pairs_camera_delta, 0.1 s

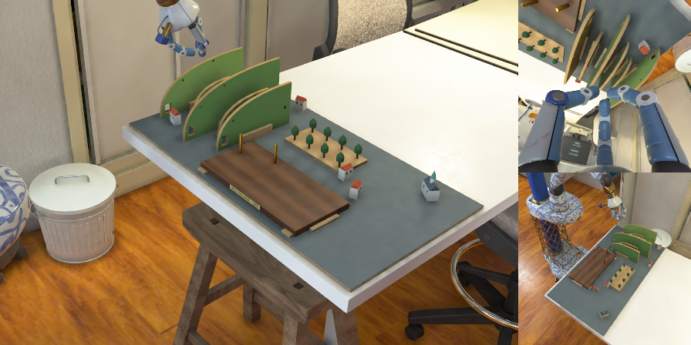R -142 -282 1555, 31 59 74, -65 -44 62, 13, tips 0 -17 144, 11 6 143, -11 6 143. Base. Camera 864, 4 -83 -55

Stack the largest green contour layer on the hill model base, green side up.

position x=+18 y=+5 z=+19 rotation rx=+1.2 ry=+0.8 rz=-1.1 grip=+16 thumb thumb_x=+0 thumb_y=-5 thumb_z=+3 index index_x=+8 index_y=+5 index_z=+3 middle middle_x=-8 middle_y=+5 middle_z=+3 | base forward=+0 left=+0 turn_left=+0.0
